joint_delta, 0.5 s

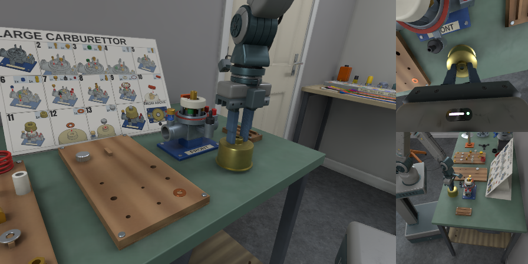R joints 21 19 -15 123 7 39 -13, 397 -227 54, 0 0 -100, -46 -89 0, 27. Torso joints 483. Camera 236 237 243, 46 -81 -36, -85 -52 7

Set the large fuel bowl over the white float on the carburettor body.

R476417488410460670545495
